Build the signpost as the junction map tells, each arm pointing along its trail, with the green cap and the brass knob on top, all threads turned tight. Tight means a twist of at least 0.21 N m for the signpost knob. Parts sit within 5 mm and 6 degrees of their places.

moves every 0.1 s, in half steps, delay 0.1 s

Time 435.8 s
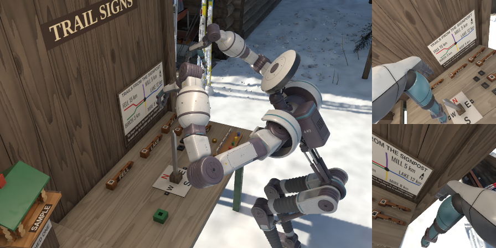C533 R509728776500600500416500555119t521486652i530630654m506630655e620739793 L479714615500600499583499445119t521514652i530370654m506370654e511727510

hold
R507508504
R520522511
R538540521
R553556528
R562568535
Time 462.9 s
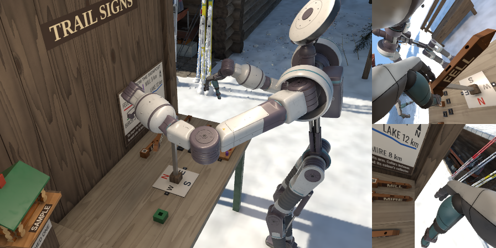C533 R537774760500600500444500583119t521486652i530630654m506630654e658764744 L470730607511590543404499527038t522473653i530415655m505414654e510694514

L531506509498530500500e491482514
L520514504498522498500e493496515
L508518502498514498500t504469491i499521493m501510497e493502511
L500510500498508500500
hold
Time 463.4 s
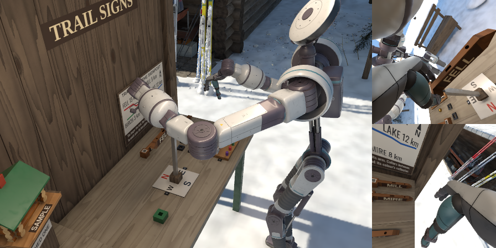C533 R537775760500600500444500583119t521486652i530630654m506630654e658765744 L475733608519590539410500544038t522473653i530415655m506414654e509692517

hold
hold
L502514498498502502500
L504528499498504502500
L504538499498504502500
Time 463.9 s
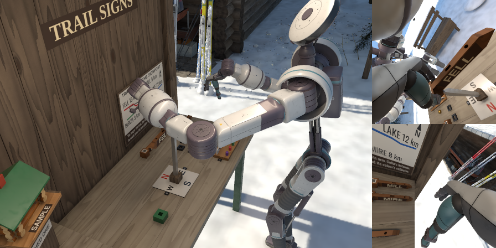C533 R537774760500600500444500583119t521486652i530630654m506630654e658764744 L475736607519590538411500545038t523473653i530415655m506414654e509693517

L500538498
L500536498
L500534500
L500526500
L500522500e502502500
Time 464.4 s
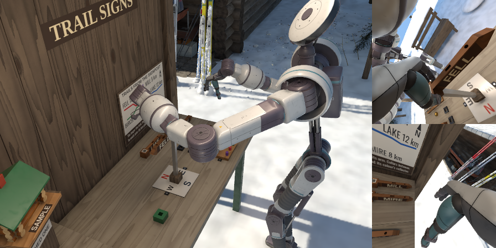C533 R537774760500600500444500583119t521486652i530630654m506630654e658764744 L475744607520591538411500546038t523473653i530415655m506414654e509697517

L500522500e502502500
L500526500e502504500
L502534498
L500538500
L500544500
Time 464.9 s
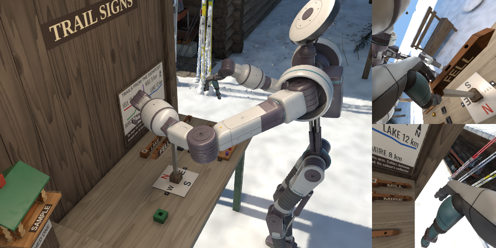C533 R537774760500600500444500583119t521486652i530630654m506630654e658764744 L475752607520591538411500546038t523473653i530415654m506414654e510699517

L500552500
L500562500
L500574500t502469491m501509498e503522505
L500588498e503526507
L500596498e504532509
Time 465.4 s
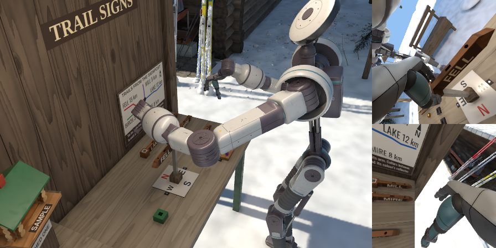C533 R537775760500600500444500583119t521486652i530630654m506630654e658764744 L475767607520590538411500546038t523473653i530415654m506414654e510705519

L502600498e505538513
L502600498e505536515
L502600498e504536517
L502602498e504538519
L502596498e505538522
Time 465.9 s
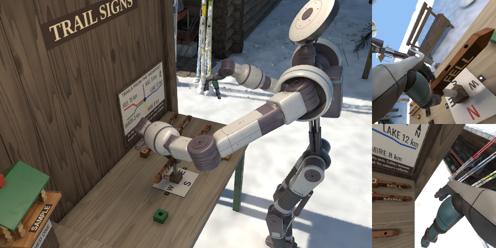C533 R537775760500600500444500583119t521486652i530630654m506630654e658764744 L476793607520590538411501546038t523473653i530415654m507415654e511715523

L502586498e505534522
L502566498
L502548498
L502530498
L502520498
